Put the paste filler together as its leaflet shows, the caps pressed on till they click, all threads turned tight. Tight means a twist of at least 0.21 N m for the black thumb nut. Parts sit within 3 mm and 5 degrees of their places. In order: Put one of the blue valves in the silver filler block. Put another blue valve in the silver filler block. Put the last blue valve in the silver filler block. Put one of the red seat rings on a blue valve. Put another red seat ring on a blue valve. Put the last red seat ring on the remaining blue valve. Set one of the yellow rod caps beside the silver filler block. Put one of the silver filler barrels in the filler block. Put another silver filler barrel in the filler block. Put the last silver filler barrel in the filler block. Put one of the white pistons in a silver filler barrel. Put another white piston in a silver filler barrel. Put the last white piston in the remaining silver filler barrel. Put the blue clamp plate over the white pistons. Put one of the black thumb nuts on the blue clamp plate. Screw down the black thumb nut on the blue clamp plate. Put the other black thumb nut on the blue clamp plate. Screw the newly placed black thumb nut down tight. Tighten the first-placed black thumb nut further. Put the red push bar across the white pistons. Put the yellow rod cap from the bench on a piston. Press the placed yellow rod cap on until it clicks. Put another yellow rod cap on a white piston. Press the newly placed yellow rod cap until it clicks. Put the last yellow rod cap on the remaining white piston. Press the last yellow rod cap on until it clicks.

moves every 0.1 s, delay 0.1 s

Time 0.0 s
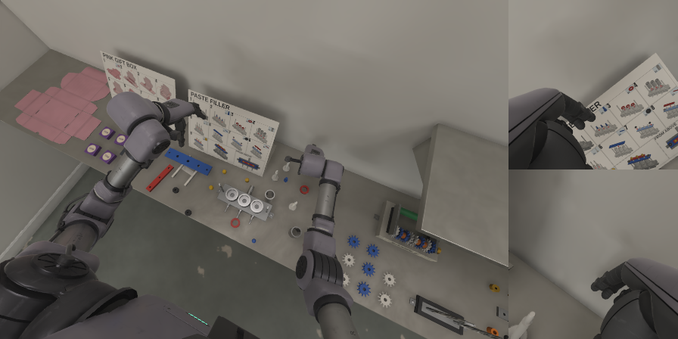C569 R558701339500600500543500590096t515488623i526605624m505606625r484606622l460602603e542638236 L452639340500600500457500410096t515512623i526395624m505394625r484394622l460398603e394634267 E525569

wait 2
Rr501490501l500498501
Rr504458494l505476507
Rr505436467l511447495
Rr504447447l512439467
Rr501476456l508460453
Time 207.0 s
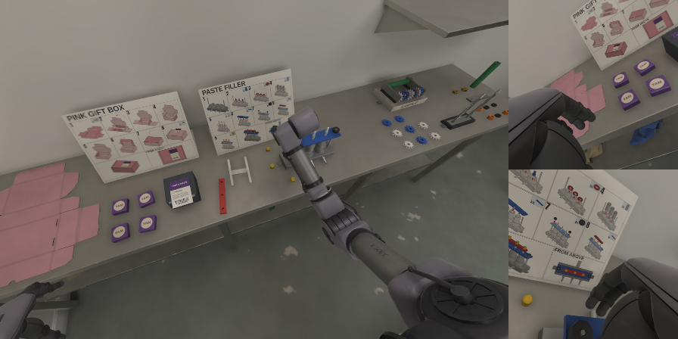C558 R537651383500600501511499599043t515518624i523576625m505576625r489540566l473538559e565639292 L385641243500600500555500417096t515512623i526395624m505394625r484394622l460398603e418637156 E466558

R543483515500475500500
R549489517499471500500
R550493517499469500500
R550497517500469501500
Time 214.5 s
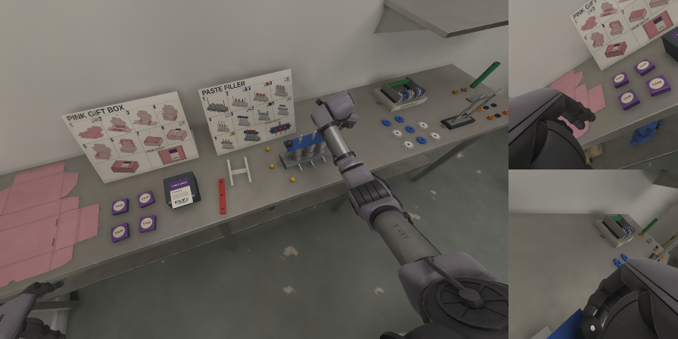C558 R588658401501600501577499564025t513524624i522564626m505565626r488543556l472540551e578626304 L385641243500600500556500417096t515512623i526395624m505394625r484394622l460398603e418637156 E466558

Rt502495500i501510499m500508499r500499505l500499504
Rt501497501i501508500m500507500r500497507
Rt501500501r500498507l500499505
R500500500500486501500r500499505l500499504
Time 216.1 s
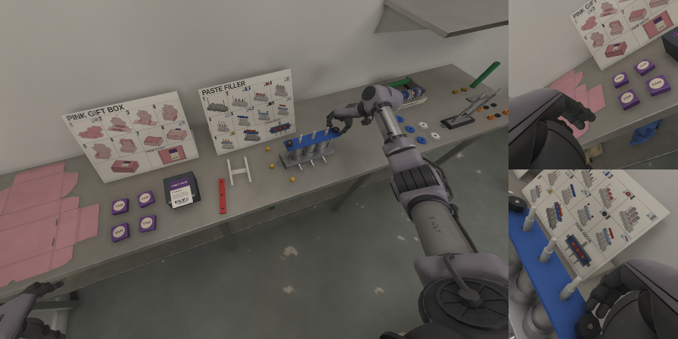C558 R587658401500600500420500560037t515521624i523573625m505573625r489540566l473538560e596609309 L385641243500600500556500417096t515512623i526395624m505394625r484394622l460398603e418637156 E466558

hold
hold
hold
hold
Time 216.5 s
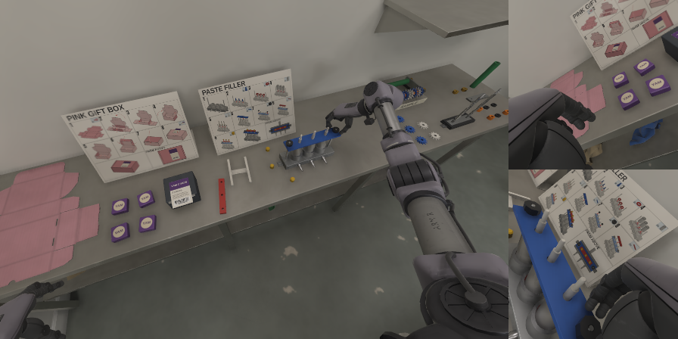C558 R587658401500600500419500558037t515521624i523573625m505573625r489540566l473538560e596608309 L385641243500600500556500417096t515512623i526395624m505394625r484394622l460398603e418637156 E466558

R501500501
hold
hold
hold
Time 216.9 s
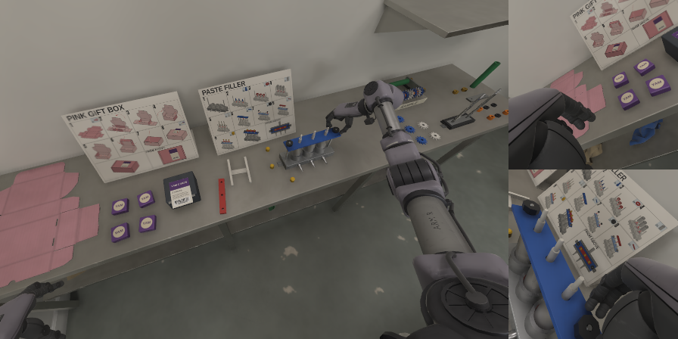C558 R587658401500600500419500558037t515521624i523573625m505573625r489540566l473538560e596608309 L385641243500600500556500417096t515512623i526395624m505394625r484394622l460398603e418637156 E466558

Rt500501500m500499500
Rt500504500i500496500m500496500
R500500500500501500500
Rt500504500i500496500m500496500
R500500500500501500500t500499500i500496500m500496500
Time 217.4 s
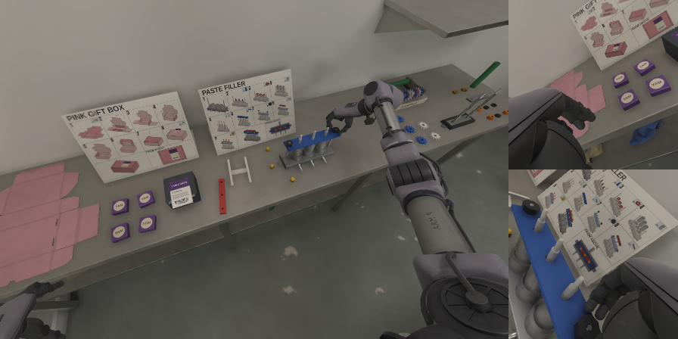C558 R587658401500600500419500559032t515523624i522569625m505570625r489540566l473538560e596608309 L385641243500600500555500417096t515512623i526395624m505394625r484394622l460398603e418637156 E466558

Ri500496500m500496500
Ri500496500m500496500
R500500500500501500500i500496500m500496500
R500500500500503500500i500496500m500496500
R500500500500507500500i500496500m500496500
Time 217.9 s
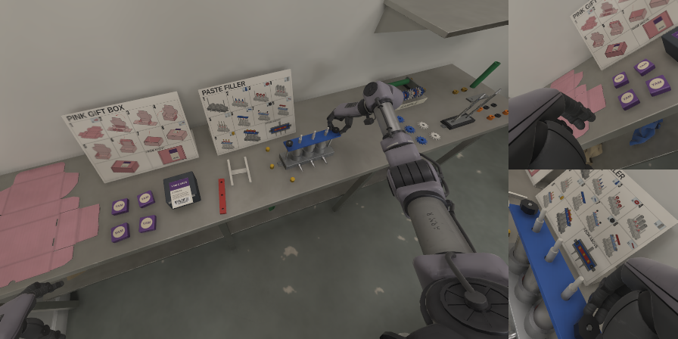C558 R587658401500600500421500561027t514521624i522564625m505563625r489540566l473538560e597609308 L385641243500600500556500417096t515512623i526395624m505394625r484394622l460398603e418637156 E466558

R501500500500516500500i500501500m500496500
R501500499500525500500m500495500
R501501499500530500500t501509499i500495499m500497499r500500499
R500501499500530500500t502525494i499486496m500490495r500500497l500500498
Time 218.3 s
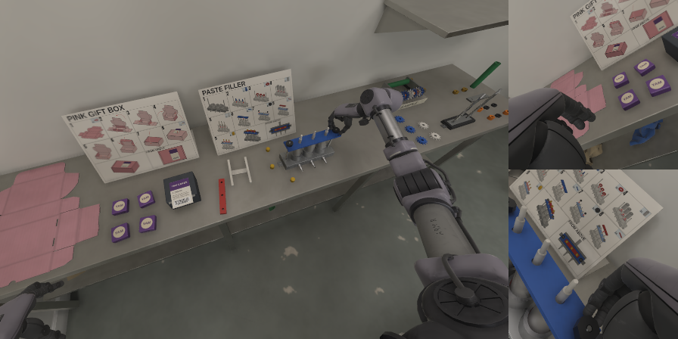C558 R587658401500600500443500582025t515523624i522564625m505561626r489540566l473538560e604614301 L385641243500600500555500417096t515512623i526395624m505394625r484394622l460398603e418637156 E466558

R499501500500531500500t504538485i498480492m500483490
R500500500500531500500t506539483i498479491m500481489r500500497l500500497
R500500500500531500500t509540482i498478491m500479489r500500497
R500500500501531500500t512539483i498479492l500500498
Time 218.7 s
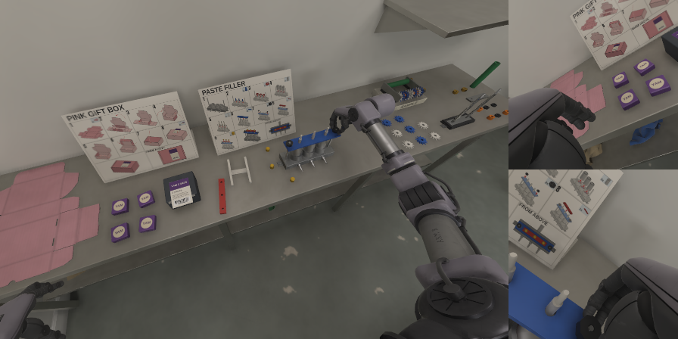C558 R587658401500600500479500598019t508527623i522561625m505561625r489540563l473538557e604619297 L385641243500600500556500417096t515512623i526395624m505394625r484394622l460398603e418637156 E466558

R501500500500530500500t514539483r500500497l500500498
R501500499500529500500t515540482r500500497l500500498
R500500499500523500500
R500500499500516500500t516540482r500501497l500501498
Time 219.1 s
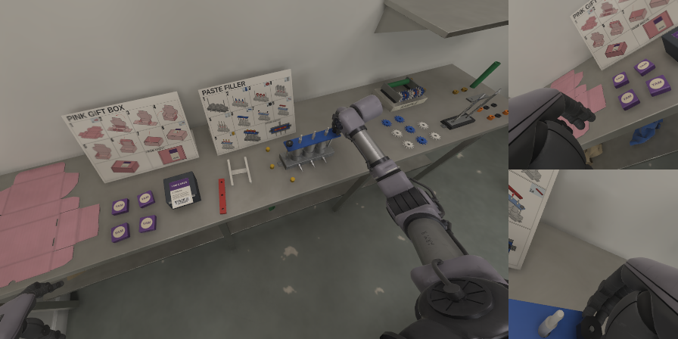C558 R587658401500600501523499597019t507527623i522560625m505561626r489540559l473538555e598624297 L385641243500600500555500417096t515512623i526395624m505394625r484394622l460398603e418637156 E466558

R500500500499511500500
R500500499499511500500
R500500500500497500500t516540482r500501499l500501498
hold
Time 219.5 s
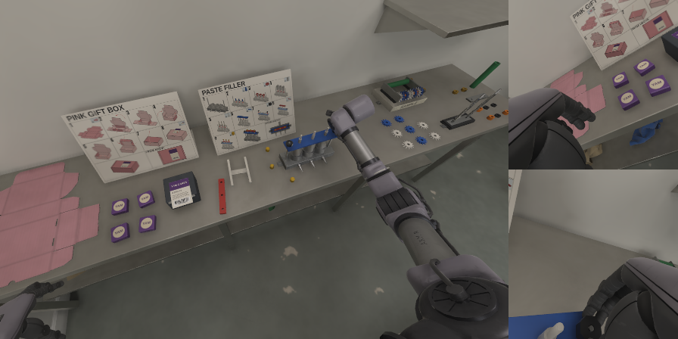C558 R587658401500600501531500595019t509527624i522560625m505561625r488542557l473539553e595625297 L385641243500600500555500417096t515512623i526395624m505394625r484394622l460398603e418637156 E466558

hold
hold
Rt515541481i498478491r500501499l500501499
Rt510526491i499486495m500487494r500501500
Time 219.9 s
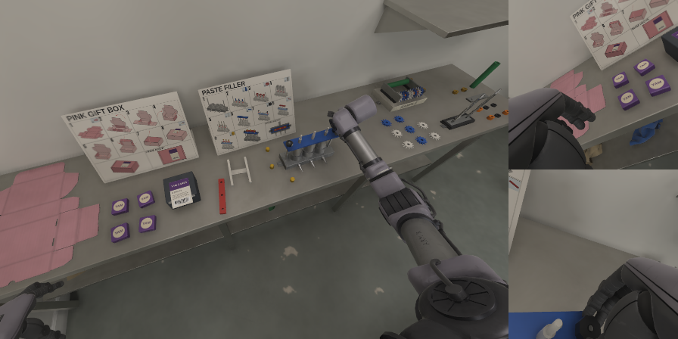C558 R588658401500600501527500596020t511526624i522561626m505560625r488543556l472540551e596625297 L385641243500600500556500417096t515512623i526395624m505394625r484394622l460398603e418637156 E466558

Rt502505499i500498499m500498499r500500501l500500501
Rt500499500i500501500m500501500r500499501l500499501
Rr500499500
Rt501500500i500501500
Rt501500500i500501500m500500499
Rt502497500i500504500m500503500
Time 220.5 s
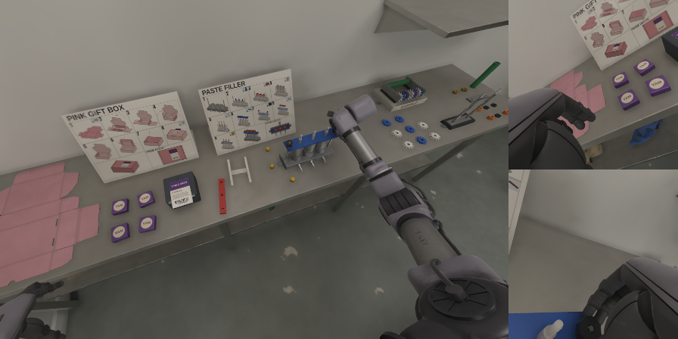C558 R587658401500600500528500596024t509524624i522563626m505563626r488542556l472539552e596625297 L385641243500600500555500417096t515512623i526395624m505394625r484394622l460398603e418637156 E466558

Rt504495500i501509499m500509499r500499504l500499503
Rt505492500i501511499m500512499r500499505l500499505
Rt503497500i501507500m500508500r500499505
Rt502501500r500499506l500499504
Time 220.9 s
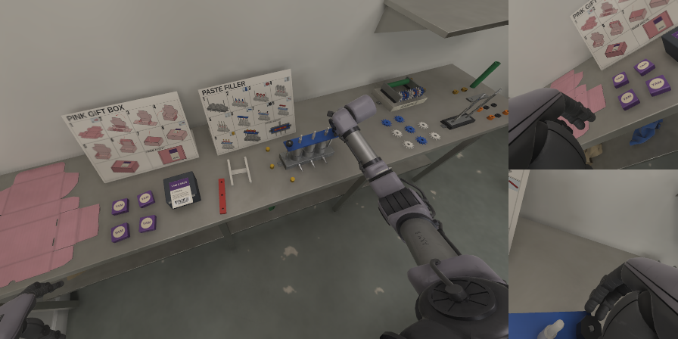C558 R587658401500600500528500596041t514517624i523574625m505574625r489541561l473538556e596625297 L385641243500600500556500417096t515512623i526395624m505394625r484394622l460398603e418637156 E466558

Rr500499505l500499503
R500497500t501503500l500499503
R500488500m500499500r500500502
R496478498500499500500
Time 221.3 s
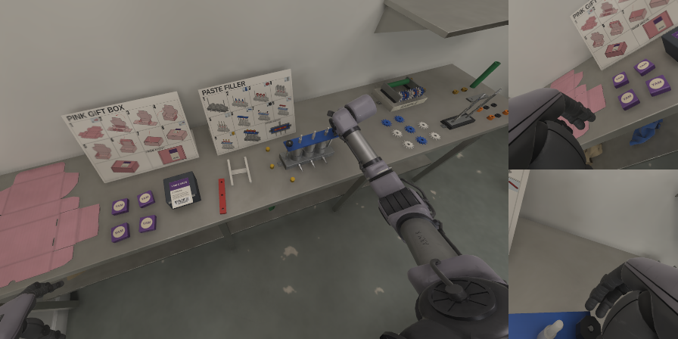C558 R587656401500600500528500596038t515521624i523573625m505574625r489540566l473537559e597624298 L385641243500600500556500417096t515512623i526395624m505394625r484394622l460398603e418637156 E466558

R488470494500495500500
R475470487500488500500
R458477479500480500500
R445485472500474500500
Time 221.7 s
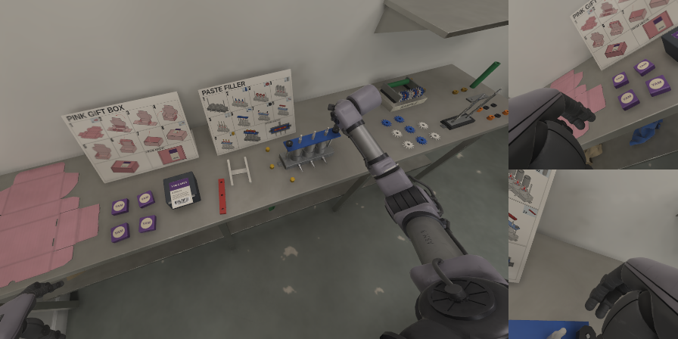C558 R574644394500600501507499600037t515521624i523573625m505573625r489540566l473537560e600623297 L385641243500600500556500417096t515512623i526395624m505394625r484394622l460398603e418637156 E466558

R439494469499472500500
R437500469499471500500
R436505469499470501500
R435507468499470501500
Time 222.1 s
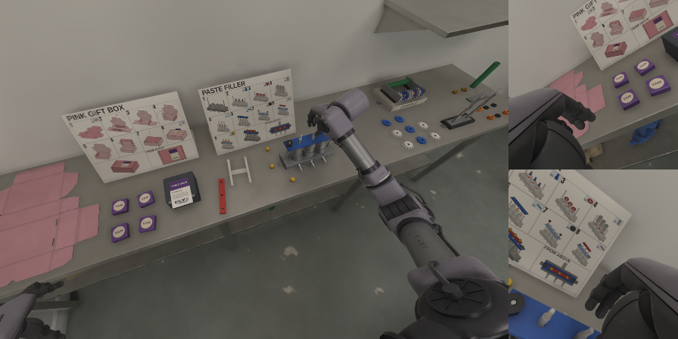C558 R551644383500600501471499596037t515521624i523573625m505573625r489540566l473537560e594629294 L385641243500600500556500417096t515512623i526395624m505394625r484394622l460398603e418637156 E466558

R435509468500470501500
R436512469500471501500
R436514469499471500500
R437515469499471500500
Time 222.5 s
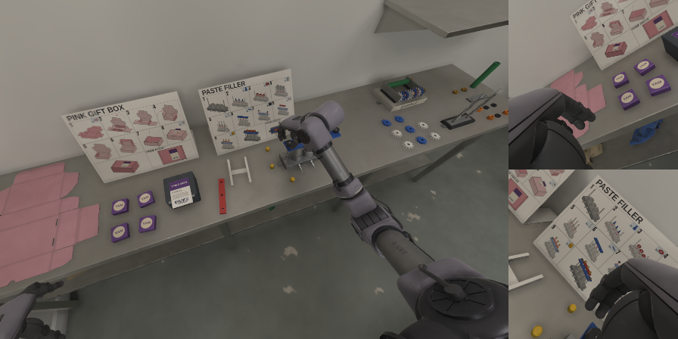C558 R524648370500600501434500575037t515521624i523573625m505573625r489540566l473537560e575639290 L385641243500600500556500417096t515512623i526395624m505394625r484394622l460398603e418637156 E466558

R437516469500471500500
R439519470500471500500
R440521471500472500500
R440523471499472501500
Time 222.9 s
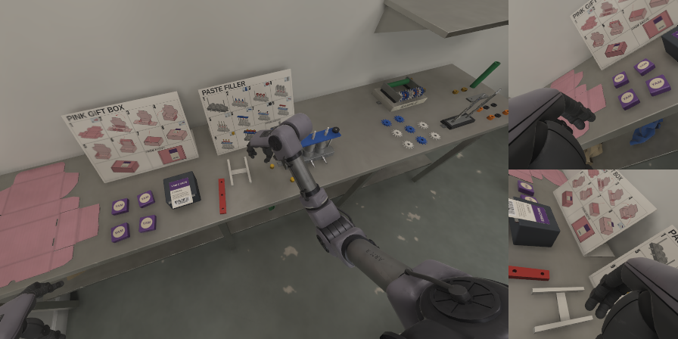C558 R498656357500600501409500541037t515521624i523573625m505573625r489540566l473537560e551644284 L385641243500600500556500417096t515512623i526395624m505394625r484394622l460398603e418637156 E466558

R442526471499473501500
R444529472500474500500
R450530475500477500500
R458531479500480500500
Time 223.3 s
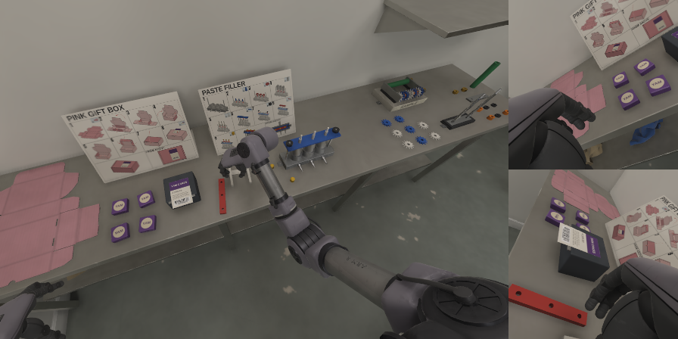C558 R472670344500600500400500501037t515521624i523573625m505573625r489540566l473537560e531642278 L385641242500600500556500417096t515512623i526395624m505394625r484394622l460398603e418637156 E466558

R469531485500486500500
R479528490501491500500
R489524494500494501500
R495517497500497501500
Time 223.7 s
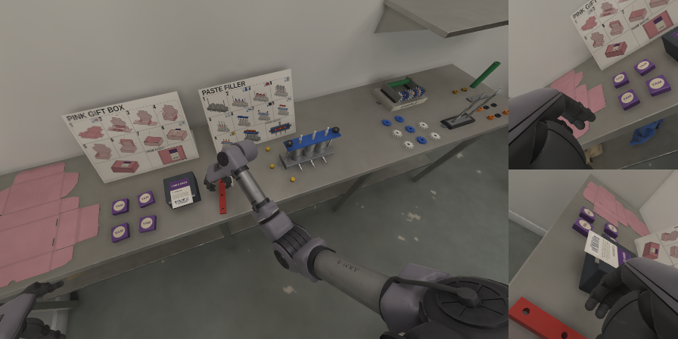C558 R464681340500600500401500488037t515521624i523573625m505573625r489540566l473537560e525640276 L385641242500600500556500417096t515512623i526395624m505394625r484394622l460398603e418637156 E466558

R499508500
R500502500
hold
hold
R501508499
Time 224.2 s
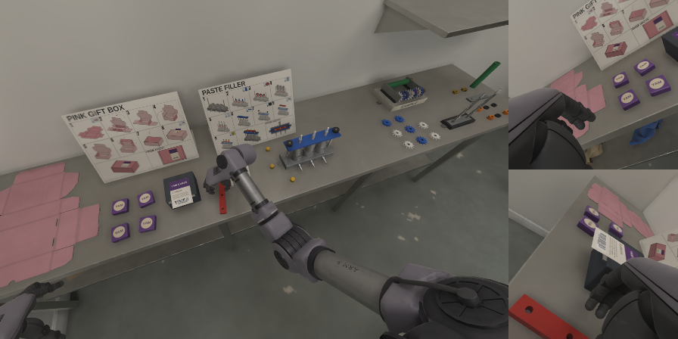C558 R464682340500600500401500488037t515521624i523573625m505573625r489540566l473537560e525640276 L385641243500600500555500417096t515512623i526395624m505394625r484394622l460398603e418637156 E466558

R502517497
R503520497
R502517498
R501513500
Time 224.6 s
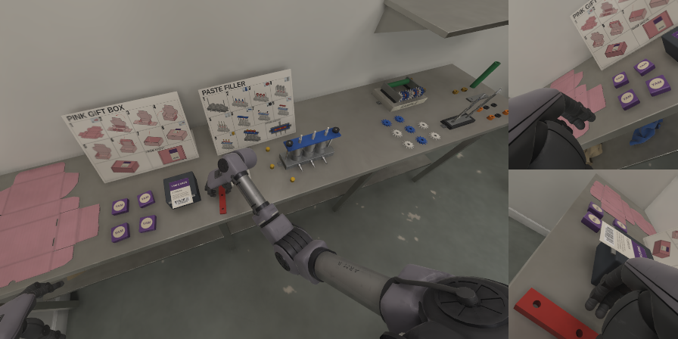C558 R465688339500600500401500488037t515521624i523573625m505573625r489540566l473537560e526641275 L385641242500600500556500417096t515512623i526395624m505394625r484394622l460398603e418637156 E466558

R500510500
hold
hold
Rt500502500i500496500m500496500
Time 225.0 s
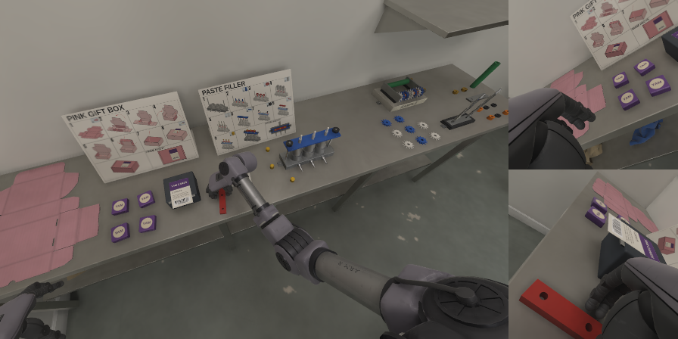C558 R465692339500600500401500488037t515521624i523573625m505573625r489540566l473537560e527641275 L385641243500600500556500417096t515512623i526395624m505394625r484394622l460398603e418637156 E466558

Rt500504500i500495500m500495500
Rm500495500
Rt500504500i499494500m500495500
Rt500503500i499494500m500495500
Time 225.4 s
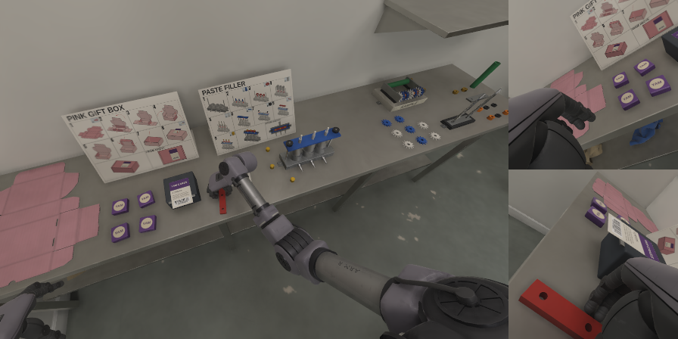C558 R465692339500600500401500488029t515524624i522569626m505567625r489540566l473537560e527641275 L385641243500600500556500417096t515512623i526395624m505394625r484394622l460398603e418637156 E466558

Rt500503500m500495500
Rt500504500i499494500m500495500
Rt500499500i499494500m500499500
Ri499493499
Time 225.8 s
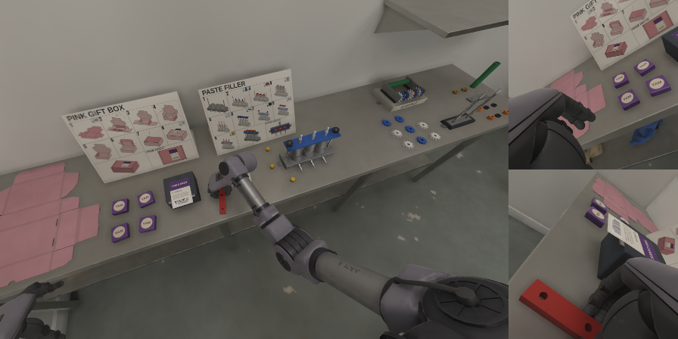C558 R465691339499600500401499488024t515524624i522563626m505563626r489540566l473537560e527641275 L385641243500600500556500417096t515512623i526395624m505394625r484394622l460398603e418637156 E466558

Rt500508498i500496498m500496498r500500499l500500499
Rt501518496i500494498m500492497r500500497l500500498
Rt502525493i499491497m500489496l500500497
R500499500m500490496r500500497
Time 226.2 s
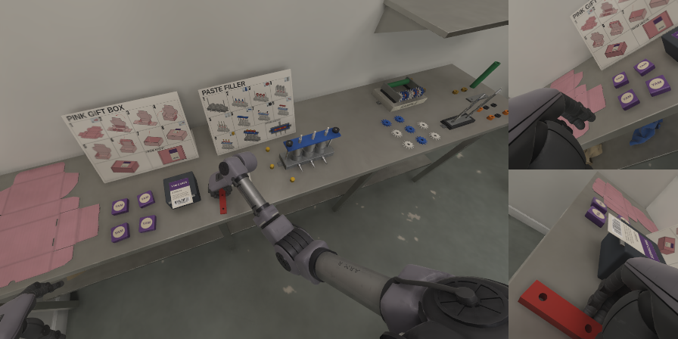C558 R465692339500600500401500488021t515526624i522562626m505562625r489540564l473537557e527641275 L385641243500600500555500417096t515512623i526395624m505394625r484394622l460398603e418637156 E466558

R500496500i499489496m500489495r500500497l500500497
R500489500
R500480500r500500497l500500498
R500480500r500500497l500500498
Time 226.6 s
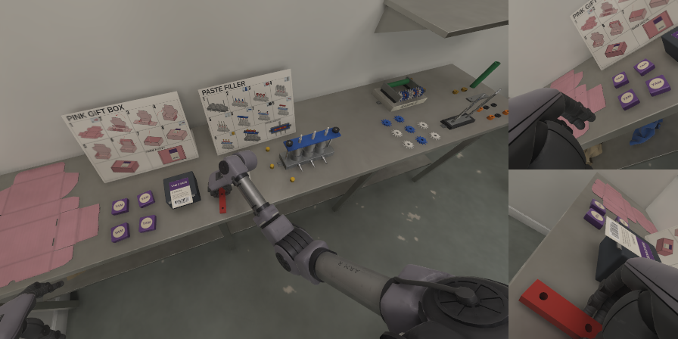C558 R465687339500600500401500488021t515526624i522562625m505562625r489540561l473537555e526641275 L385641243500600500555500417096t515512623i526395624m505394625r484394622l460398603e418637156 E466558

R500489500
R500497500r500501497l500501498
hold
hold
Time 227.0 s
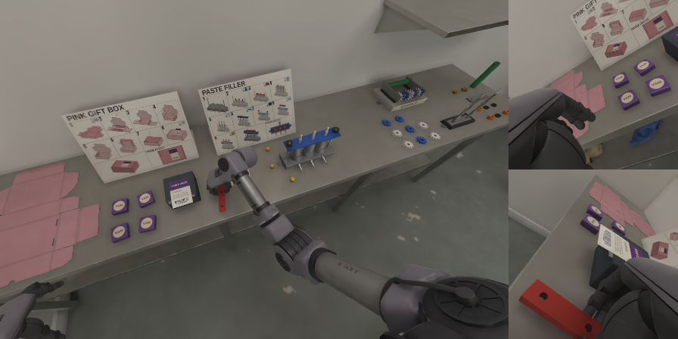C558 R465684339500600500401500488021t515526624i522562625m505562625r488541557l473538553e526641275 L385641243500600500556500417096t515512623i526395624m505394625r484394622l460398603e418637156 E466558

R501491501r500501499l500501499
R503482502500501500500
R509472505500504500500
R516467509500507499500r500501499l500501499
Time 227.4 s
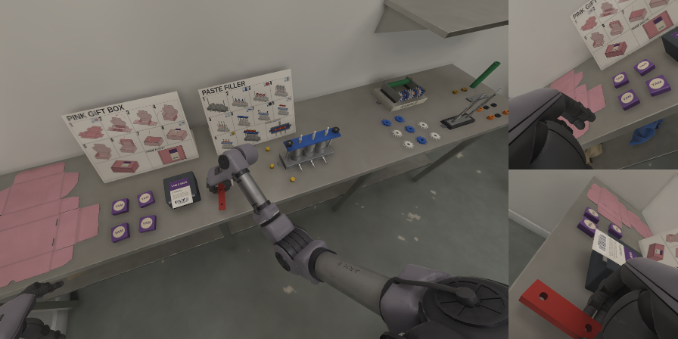C558 R468676341500600500400500492021t515526624i522562625m505562625r488542556l473539552e527641275 L385641243500600500555500417096t515512623i526395624m505394625r484394622l460398603e418637156 E466558

R527463515500511499500
R537462520500515500500
R545465524500517500500
R549468526500519500500
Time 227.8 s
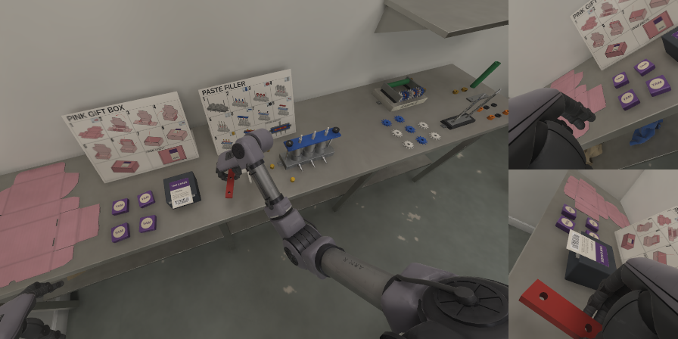C558 R481662348500600501401500511021t515526624i522562625m505562625r488543555l472540551e537643280 L385641243500600500555500417096t515512623i526395624m505394625r484394622l460398603e418637156 E466558

R550473527499520500500
R552475529499522500500
R553479529500522500500
R554481529500522500500
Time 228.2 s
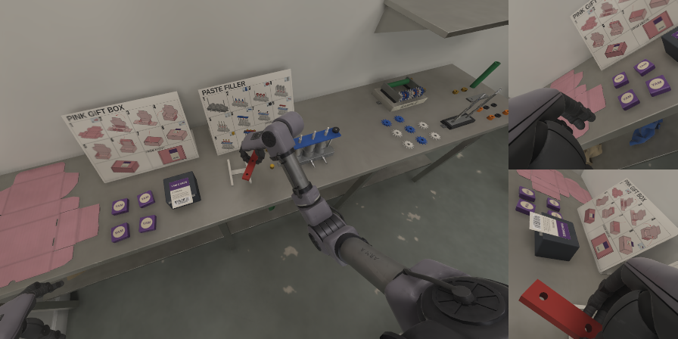C558 R506650361500600500410500544021t515526624i522562625m505562625r488543555l472540551e556642288 L385641243500600500555500417096t515512623i526395624m505394625r484394622l460398603e418637156 E466558

R555483529500522500500
R556484531500522500500
R555487530500522499500
R554489530500522499500
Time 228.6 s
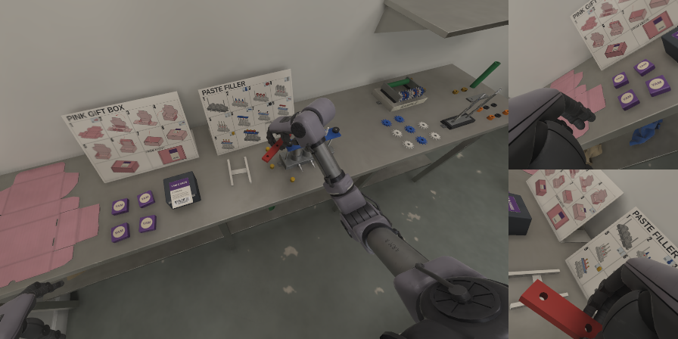C558 R526645372500600500426500568021t515526624i522562625m505562625r488543555l472540551e578635294 L385641243500600500555500417096t515512623i526395624m505394625r484394622l460398603e418637156 E466558

R555491530500523500500
R555493530500523500500
R551496527501520500500
R544500524501518499500
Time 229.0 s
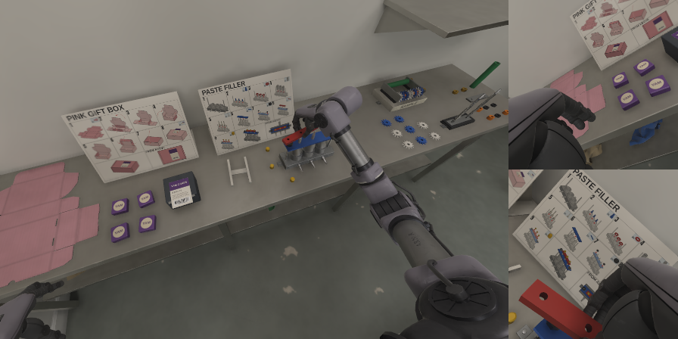C558 R551642386500600500454500589021t515526624i522562625m505562625r488543555l472540551e595626297 L385641243500600500555500417096t515512623i526395624m505394625r484394622l460398603e418637156 E466558

R536504519500515499500
R527506515500511500500t503522493i499490497l500501500
R517509509501507500500
R507511504
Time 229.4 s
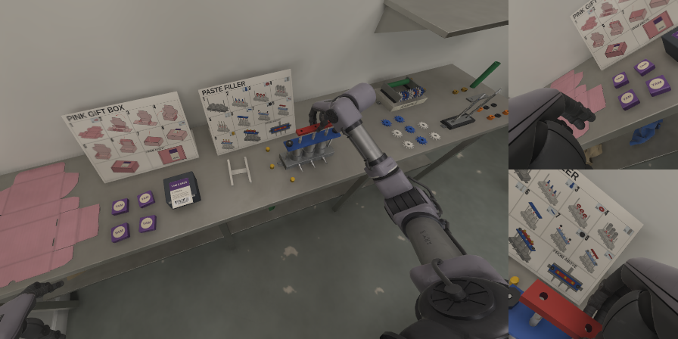C558 R561644391500600500467500594021t515527624i522562626m505562625r488543555l472540551e600623297 L385641243500600500555500417096t515512623i526395624m505394625r484394622l460398603e418637156 E466558

R501508500
hold
hold
hold
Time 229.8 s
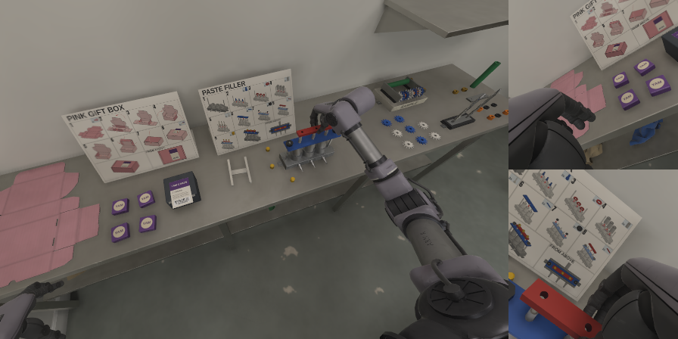C558 R562646391500600500468500595021t516527624i522562626m505562625r488543555l472541551e600623296 L385641243500600500555500417096t515512623i526395624m505394625r484394622l460398603e418637156 E466558

R500500501
R500501502500498501500
R501502503500497501500
R501504502500498501500
R501505501
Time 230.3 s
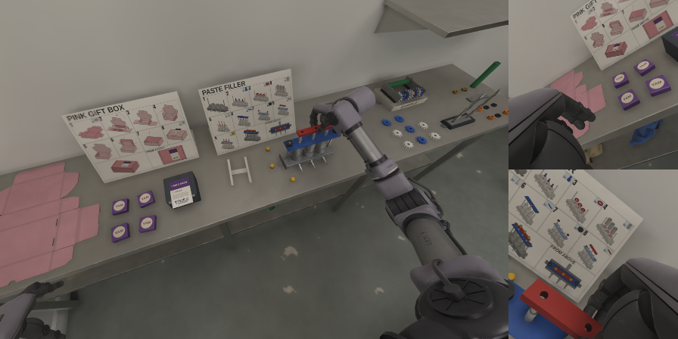C558 R562647392499600500465499594021t516527624i522562626m505562625r488543555l472541551e600623297 L385641243500600500555500417096t515512623i526395624m505394625r484394622l460398603e418637156 E466558

R500506500
R500505500
R500505500
R500506500
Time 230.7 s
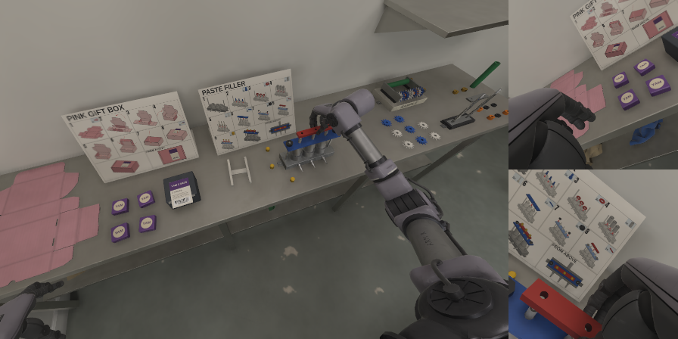C558 R562649392499600500465499594021t516527624i522562626m505562625r488543555l472541551e600624296 L385641243500600500556500417096t515512623i526395624m505394625r484394622l460398603e418637156 E466558

R500506500
R500506500
R500505500
R500505500
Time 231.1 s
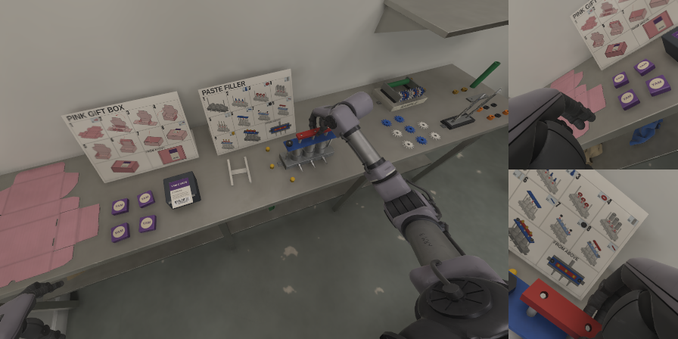C558 R562652392499600500465499594021t516527624i522562626m505562625r488543555l472541551e599625295 L385641243500600500556500417096t515512623i526395624m505394625r484394622l460398603e418637156 E466558

R500505500
R500505500
R500503500
hold
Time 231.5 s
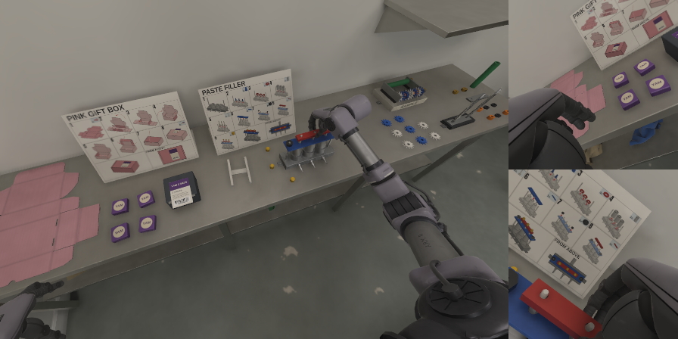C558 R562654392499600500465499594021t516527624i522562626m505562625r488543555l472541551e599626295 L385641243500600500556500417096t515512623i526395624m505394625r484394622l460398603e418637156 E466558

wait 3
Rt501517495i499492497m500492497
Rt500506499i500497499m500497499
Rt500499500i500501500m500501500
hold
Ri500501500m500501500
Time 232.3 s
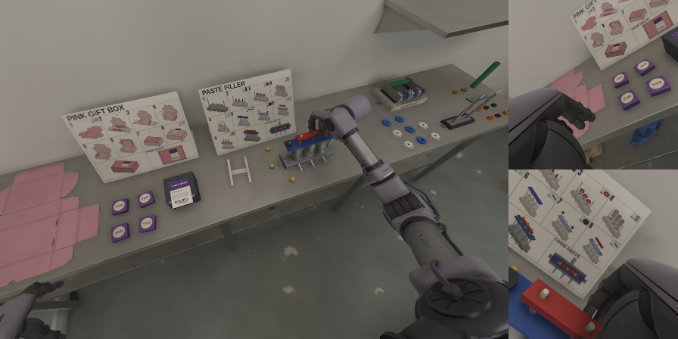C558 R562654392499600500465499594024t516525624i522564626m505564625r488543555l472541551e599626295 L385641243500600500556500417096t515512623i526395624m505394625r484394622l460398603e418637156 E466558

Rt500499500i500501500m500501500
Rt500497500i500503500m500503500
Rt500494500i501509500m500509500r500499503l500499502
Ri501508500m500508500r500499505l501498505
Rt500498500i500505500m500505500r500499505l501497506
R500499500t499504500i500498500m500499500r500498508l501498507
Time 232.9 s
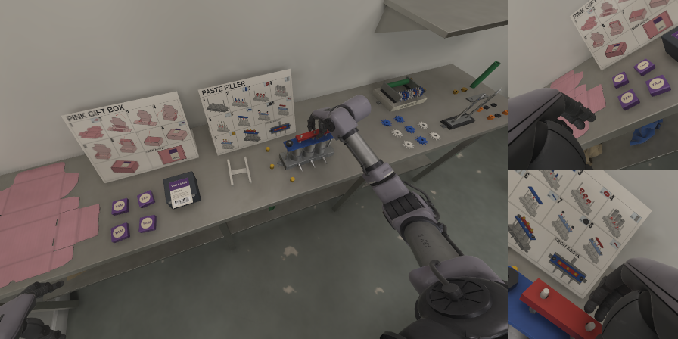C558 R562654392499600500465499594038t516519624i523572626m505572625r488542559l473539554e599626295 L385641243500600500556500417096t515512623i526395624m505394625r484394622l460398603e418637156 E466558

R500492500t500506499i500496499l500499504
R499483499t500512498i499493498m500495498r500499502l500500501
R496476494500502500500t500502500i500499500m500499500r500500502l500500501
R491476485500505500500t500504500i500497500m500497499r500501500l500500499
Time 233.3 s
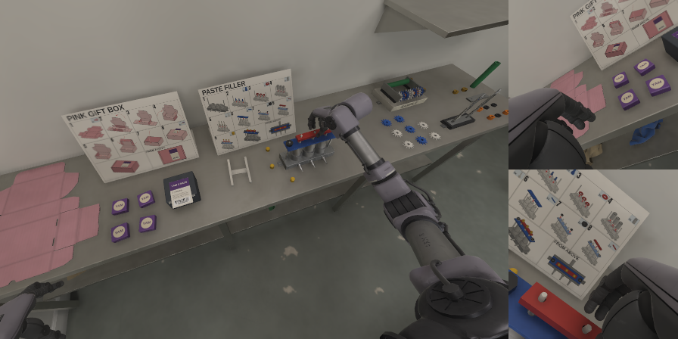C558 R561648391499600501466499594024t515528623i522567624m505568624r489540565l473537559e600624296 L385641243500600500555500417096t515512623i526395624m505394625r484394622l460398603e418637156 E466558

R482486470500509500500t500496501i500503501m500501501r500500502l500500501
R475501458499513499500
R471516453499515499500
R472526456499514500500
